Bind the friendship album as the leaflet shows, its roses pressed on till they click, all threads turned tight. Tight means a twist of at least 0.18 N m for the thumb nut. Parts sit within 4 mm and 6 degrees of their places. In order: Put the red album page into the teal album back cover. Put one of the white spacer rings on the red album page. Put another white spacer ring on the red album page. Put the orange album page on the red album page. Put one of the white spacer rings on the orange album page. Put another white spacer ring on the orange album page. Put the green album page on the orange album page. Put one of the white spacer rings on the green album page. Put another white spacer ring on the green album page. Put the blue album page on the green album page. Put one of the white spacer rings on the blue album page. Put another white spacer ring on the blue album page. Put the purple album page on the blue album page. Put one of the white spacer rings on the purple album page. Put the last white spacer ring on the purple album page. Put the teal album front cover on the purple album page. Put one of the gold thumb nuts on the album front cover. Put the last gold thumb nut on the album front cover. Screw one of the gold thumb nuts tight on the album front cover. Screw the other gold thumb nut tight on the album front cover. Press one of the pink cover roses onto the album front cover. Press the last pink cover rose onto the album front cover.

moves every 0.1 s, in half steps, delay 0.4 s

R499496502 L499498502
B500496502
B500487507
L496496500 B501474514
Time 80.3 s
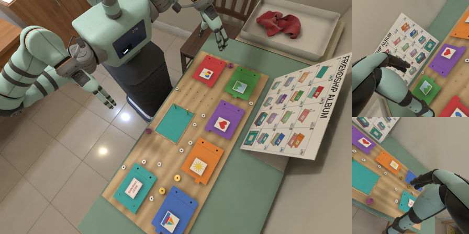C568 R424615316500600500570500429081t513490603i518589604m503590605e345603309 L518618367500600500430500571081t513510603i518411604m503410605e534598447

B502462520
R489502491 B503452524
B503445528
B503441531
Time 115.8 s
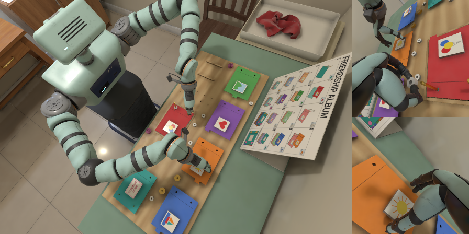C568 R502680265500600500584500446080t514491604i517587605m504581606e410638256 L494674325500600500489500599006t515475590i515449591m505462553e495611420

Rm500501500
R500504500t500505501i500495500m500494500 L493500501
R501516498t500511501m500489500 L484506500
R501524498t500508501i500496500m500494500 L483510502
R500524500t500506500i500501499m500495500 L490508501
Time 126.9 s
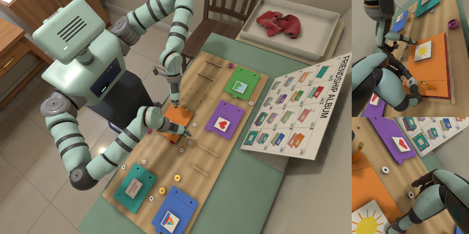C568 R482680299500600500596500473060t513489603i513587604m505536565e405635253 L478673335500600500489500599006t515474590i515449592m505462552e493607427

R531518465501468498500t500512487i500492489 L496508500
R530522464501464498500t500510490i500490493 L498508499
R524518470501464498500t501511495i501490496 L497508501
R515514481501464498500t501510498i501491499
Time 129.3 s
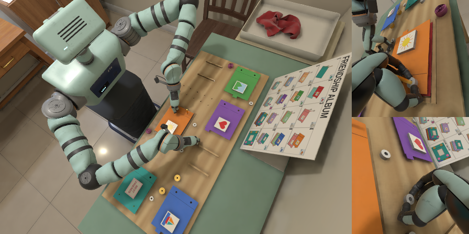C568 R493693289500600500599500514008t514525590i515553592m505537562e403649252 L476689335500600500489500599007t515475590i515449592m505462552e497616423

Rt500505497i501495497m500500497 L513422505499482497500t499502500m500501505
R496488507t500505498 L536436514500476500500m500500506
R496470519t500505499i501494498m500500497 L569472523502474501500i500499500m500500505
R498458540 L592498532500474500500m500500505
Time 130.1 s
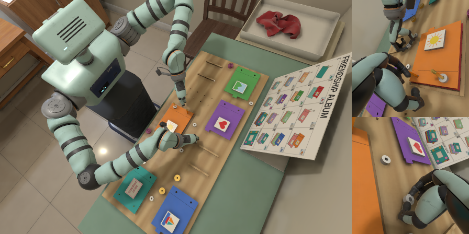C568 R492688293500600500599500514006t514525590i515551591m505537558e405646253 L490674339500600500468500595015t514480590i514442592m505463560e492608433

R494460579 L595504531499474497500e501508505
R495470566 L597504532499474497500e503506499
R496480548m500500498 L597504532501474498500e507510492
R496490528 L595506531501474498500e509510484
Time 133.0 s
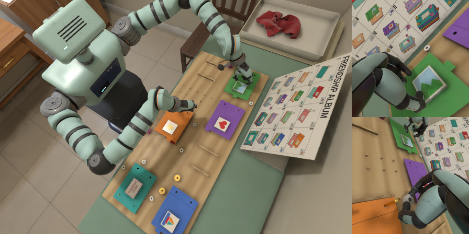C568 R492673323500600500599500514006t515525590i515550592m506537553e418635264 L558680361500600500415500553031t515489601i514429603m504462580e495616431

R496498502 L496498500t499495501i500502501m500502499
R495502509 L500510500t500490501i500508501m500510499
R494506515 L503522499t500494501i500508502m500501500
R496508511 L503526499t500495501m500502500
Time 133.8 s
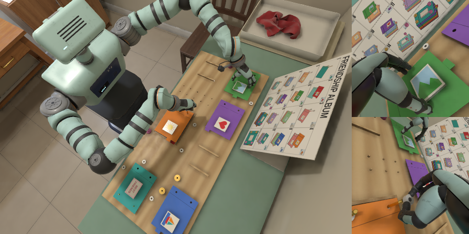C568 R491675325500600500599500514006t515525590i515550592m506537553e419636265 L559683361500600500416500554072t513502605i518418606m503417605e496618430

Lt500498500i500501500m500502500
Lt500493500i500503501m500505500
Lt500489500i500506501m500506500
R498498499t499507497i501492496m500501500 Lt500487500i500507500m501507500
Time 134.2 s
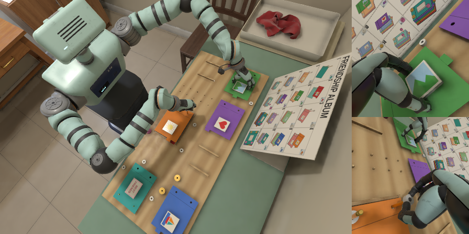C568 R491677325500600500599500514006t515525590i515551592m506537553e419637265 L559687361500600500415500553067t513500605i518421606m503420605e496619430

R500500500499500506500t500509496i502490495 Lt500484499i500510500m501507500
R502504501498500512500t500510496 Lt501484499i500511500m500507500
R502508501499500511500 Lt501484498i500511499m500508499
R500512500i502489494 Lt501484498i500511499m500508499
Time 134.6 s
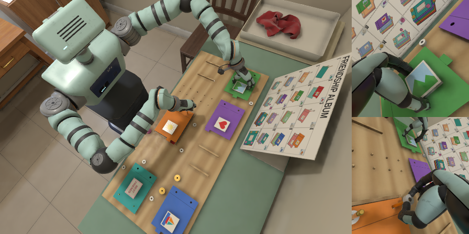C568 R491677326500600500599500514006t515525590i515550592m506537553e419638265 L559687361500600500415500553061t513496605i518423606m503423605e496619430

R497524498501500494500 Lt501483498
R494536499502500488500m500500499
R494536499501500489500
R496528500t501508497i502492496
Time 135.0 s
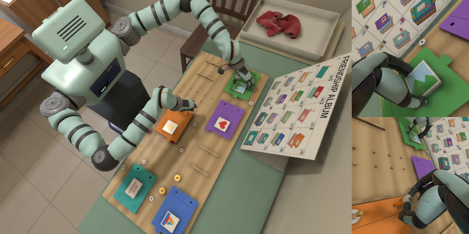C568 R491679326493600499599507514006t514525590i515550592m506538553e421637267 L559687361500600500415500553052t513491605i518427606m503427605e496619430

R497514501t500503499i500497499m500500501
R497504501t500499500i500501500m500500501
Rt500498500
R498494499t500497500i500502500
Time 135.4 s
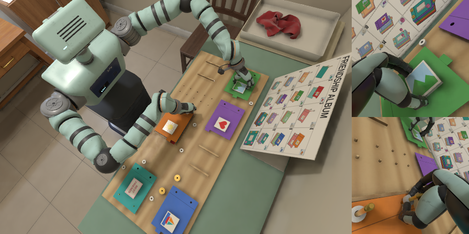C568 R491686325499600500599501514006t514525590i515550592m506538552e419643266 L559687361500600500415500553051t513492605i518428605m504428605e496619430

R498476499t500497500i500502499
R497454498i500503500 L496498500
R491432492500506500500t500496500i499507500m500499503 L488484498
R482422483500512500500t500498500i499506500m500500505 L474466497
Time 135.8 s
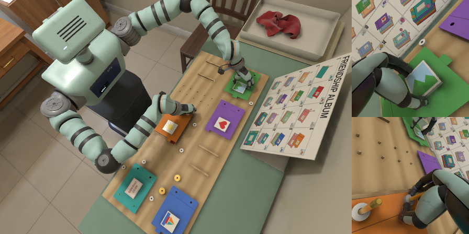C568 R491689326500600500599500514008t514524591i515552592m505538553e419645266 L559687361500600500415500553051t513492605i518428605m504428605e496619430

R460452461500514500500m500500505 L447460493
R440490440500514500500m500500505 L417468487
R432508429500516500500m500499504 L407474486
R433512427500516500500m500499504 L405478485e487476515
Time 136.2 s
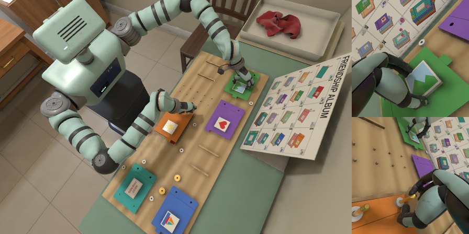C568 R491680325500600500599500512013t514521590i515555592m505538554e419639265 L558686360500600500416500553051t513492605i518428605m504428605e496618430

R434516430499514502500 L405480485e489476507
R432516429499514502500 L404480487
R432514429499514502500 L404480487
R432516429499514502500 L402480486
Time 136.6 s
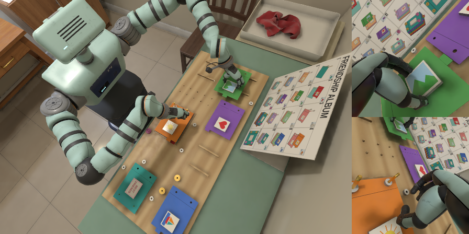C568 R479675313501600500600499501016t514520590i514559592m505537560e408634255 L543679358501600500415501553051t513492605i518428605m504428605e493613436

R433516427499514502500 L402478486
R432516429501514503500 L405478485
R434514430501514503500 L411482486
R436514431499516502500 L421484489
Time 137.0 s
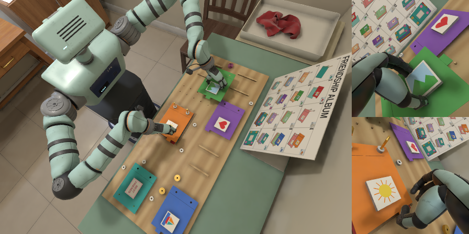C568 R465678298501600500599499490016t514520590i514559592m505537562e390634245 L522675355501600500415501553051t513492605i518428605m504428605e490608439

R438514435499516502500 L439486493e497478473
R445510443500514500500 L459490495
R459506458500514500500 L478494499
R473504471499514502500 L493496501
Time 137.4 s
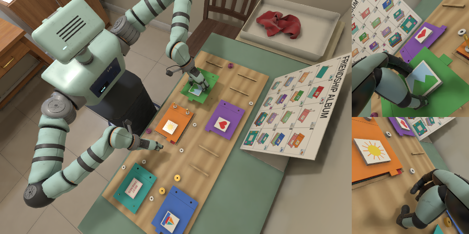C568 R450682282500600501598500479016t514520590i514559592m505537562e368633240 L502671352501600500415501553051t513492605i518428605m504428605e489604437

R487502486
hold
hold
hold
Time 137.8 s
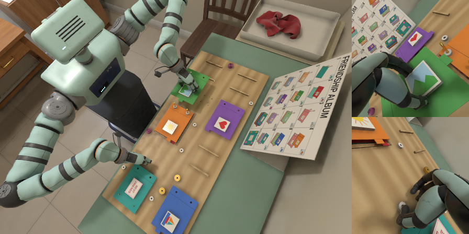C568 R438685269501600501595499468016t514520590i514559592m505537562e351628241 L492669351500600500415500553051t513492605i518428605m504428605e488600433

R496496502
hold
L500498504
hold
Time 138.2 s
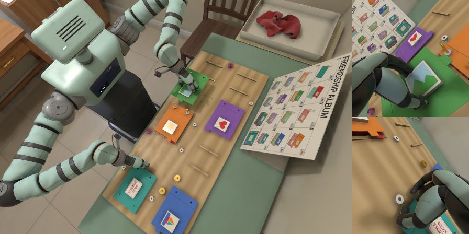C568 R437686267500600500594500465016t514520590i514559592m505537562e349627241 L492670351500600500415500553051t513492605i518428605m504428605e488600433

hold
L499496502
hold
R501500503 L497496498
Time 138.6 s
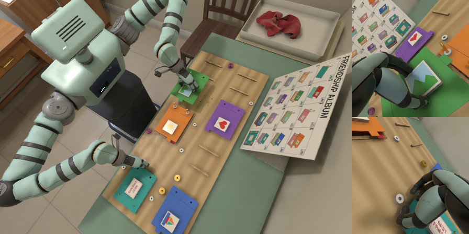C568 R436686267500600500594500465016t514520590i514559592m505537562e349627241 L492670351500600500415500553051t513492605i518428605m504428605e488600433

R504510505 L488498481
R506520506 L479498460
R505524503 L469498441
R502522501 L460496429
R499514502 L457496425501498498500
R498508503 L457496425
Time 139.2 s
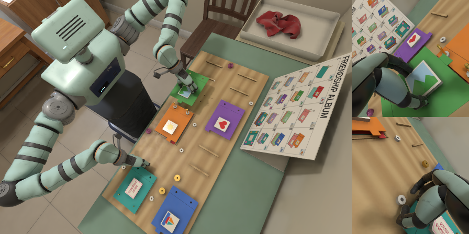C568 R437688268500600500594500465016t514520590i514559592m505537562e350628241 L491670348500600500415500553051t513492605i518428605m504428605e489600431

L457496425e480486406
L459498426
Ri500499500 L460498429
L465498436
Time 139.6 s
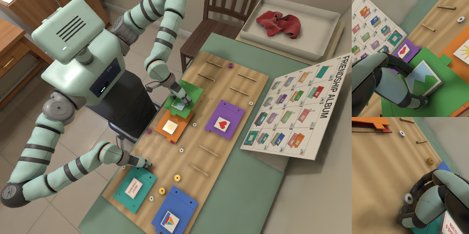C568 R438692268500600500594500465016t514520590i514559592m505537562e352632240 L483670332500600501415500552051t513492605i518428605m504428605e489596411

L476502457
L487506479
L494508494
L497506501
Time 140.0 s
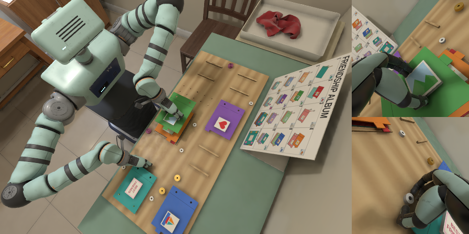C568 R438693268500600500594500465016t514520590i514559591m505537562e352632240 L474670316501600502415500552051t513492605i518428605m504428605e483593391

R499498502 L501504503
L502502501
Ri500499501 L501500503
L499498506
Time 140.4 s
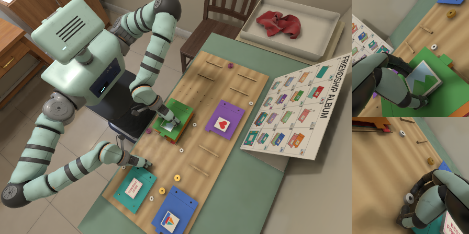C568 R438693268500600500594500465015t514520590i514559591m505537562e352632240 L471672311500600501415500552051t513492605i518428605m504428605e480594383

L498498503
L497500501
L497502501
L501504503
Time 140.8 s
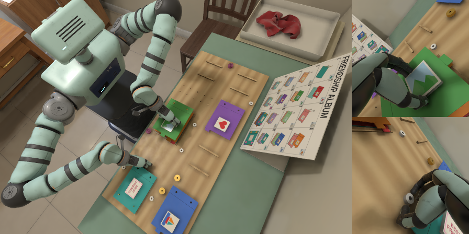C568 R438693268500600500594500465015t514520590i514558591m505537562e352632240 L471673311500600501415500553051t513492605i518428605m504428605e481595383

L501502503
hold
hold
Ri500501500 L499500502t502484498
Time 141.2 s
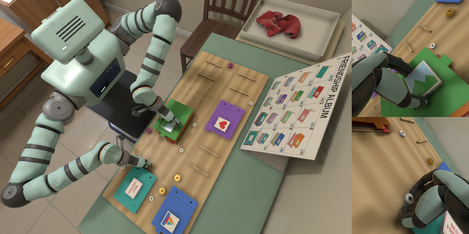C568 R438693268500600500594500465015t514520590i514558592m505537562e352632240 L471674311501600501415500553051t513492605i518428605m504428605e481595383

L499504502497500501500t501486498i500508499
L500504504t501487499i500508500
Rt501503500i500497500 L500502504t501488499i500507500m500506500
Rt501505500i500495500 L496502502i499506500m500505499
L497504501t500489499
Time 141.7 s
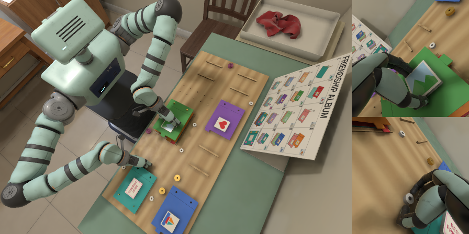C568 R438693268500600500594500465015t514520590i514558592m505537562e352632240 L471675311501600501415500553051t513492605i518428605m504428605e481596382

Ri500495500 L499514502m500505499
Rt500502500i500495500 L499524502i500506500
L499526502
L499520502t501492500i500504500m500503500
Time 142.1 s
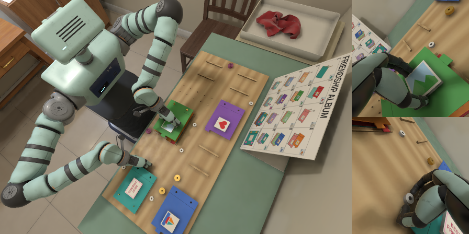C568 R438693268500600500594500465013t514522590i514557591m505537562e352632240 L471676311500600500415500553051t514492605i518428605m504428605e481597382

Rt500500499i500499499 L498510503t500497500i500501500m500501500
Rt500502498i500497498m500500498 Lt500501500i500499500m500499500
Rt501504498i501495498m500500497 L501498503t500501500i500499500m500499500
R500494504 L501494503t500502500i500498500m500498500
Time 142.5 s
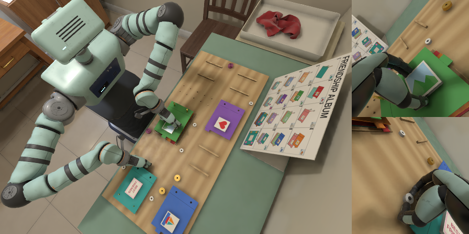C568 R438693268500600500594500465007t514525591i515553591m505537562e352632240 L471681311500600500415500553052t513492605i517428605m503428605e482600380

R505478512t501505499i501495499m500500497 L509478505t500502500i500497500m500497500
R513460526t501506498m500500497 L520460509500498500500t500505500i500495500m500496500
R528458553i501495498 L544448516500494500500i500497500
R542466577i501494498m500500497e593512498 L566442521500490500500
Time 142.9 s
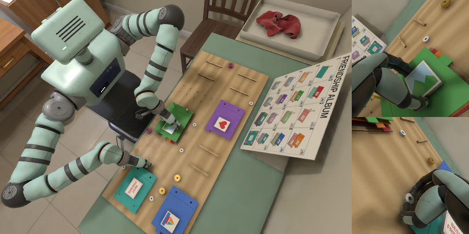C568 R438693268500600500594500465006t514525590i515551591m506537561e352632240 L471683311500600500415500553055t513494605i517427605m503427605e483601380

R551472589500498500500 L577442526500488500500
R552474591 L580444525500490500500
R549476592498498499500m500500498 L580442525500490500500
R549476592 L577444526501488498500
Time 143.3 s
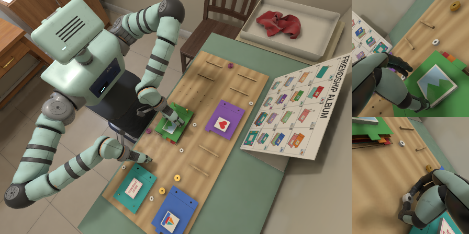C568 R441687274500600500594500465006t515526590i515551591m506537557e358632240 L476675312500600500414500551062t513498605i517422606m503423605e484598386

R549476592501498498500 L574448524499488497500
R549478592m500501498 L566454521498488499500
R549478592500498500500 L548464516500488500500
R547476591500496500500 L531474511501490498500
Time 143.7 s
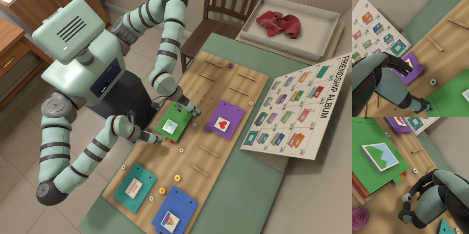C568 R454681296500600500594500466005t515526590i516550592m506537555e391633245 L496662318499600500409499542064t513499605i517423606m503423605e487595400

R544478585 L515486506501494498500
R539482573501498498500
R528486555 L497496501
R519490539501498498500
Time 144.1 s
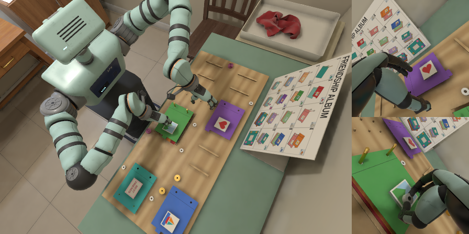C568 R464677314500600500594500467006t515526590i516550592m506537553e408630255 L509654321499600500406499535064t513499605i517423606m503423605e487594404

R510494519
R500498504
hold
R498498499501500498500
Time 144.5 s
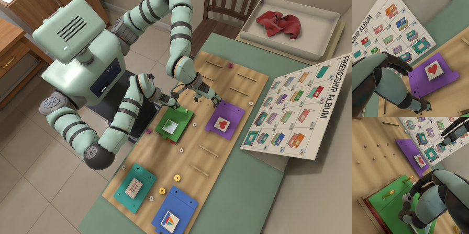C568 R474674330499600499595501468006t515526590i516550592m506538552e421626269 L511652322500600500405500532064t513499605i517423606m503423605e487594404

R498496499
R497496501
R500502509
R501508514
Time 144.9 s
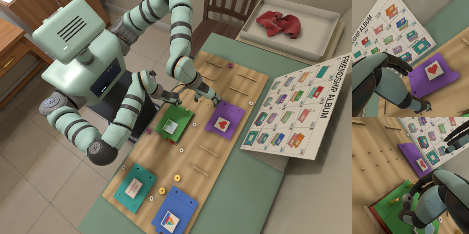C568 R475674333500600500595500469006t515526590i516550592m506538552e423626271 L511652322500600500405500532064t513499605i517423606m503423605e487594404

R500510509
R498508503
R497508501
R498508499
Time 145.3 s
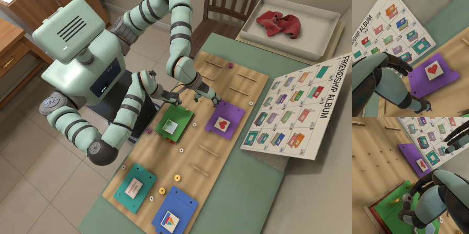C568 R475674333500600500595500469006t515526590i516550592m506538552e423627272 L511652322500600500405500532064t513499605i517423606m503423605e487594404

R497504501
R497500501
hold
hold
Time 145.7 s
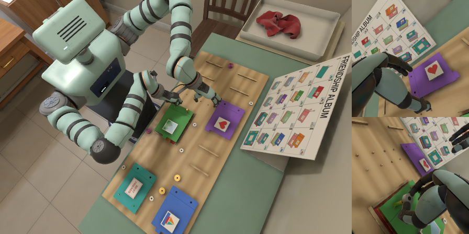C568 R476677334500600500595500469006t515526590i516550592m506538552e424628273 L511652322500600500405500532064t513499605i517423606m503423605e487594404

hold
Lt500501500i500498500m500505500
Lt499505500i498494500m500521493
Lt499509499i496491499m501534478
Lt500510498i496491498m502534466
Lt500507499m501521466
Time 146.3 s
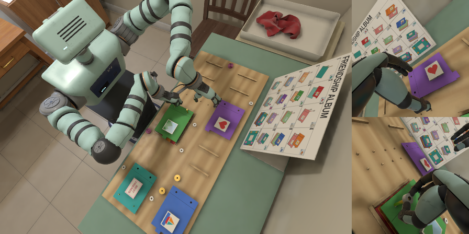C568 R476678334500600500595500469006t515526590i516550592m506538552e424629273 L511652322500600500405500532064t513499605i517422606m503423605e487594404

hold
hold
Lm500501496
hold
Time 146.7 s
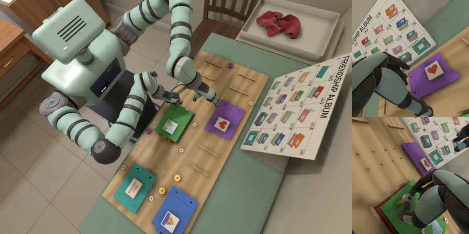C568 R476678334500600500595500469006t515526590i516550592m506538552e424629273 L511652322500600500405500532059t512508604i514413604m504459579e487594404

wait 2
R497498501502500501500 L500498500i499502501
R500500500502500508500t502506499i501494497 L518504505498508499500t500494501i499510498
R503504499504500514500 L541512512500516500500t501491500i500517490
R502506501 L566522521500518500500t500488495i500515489
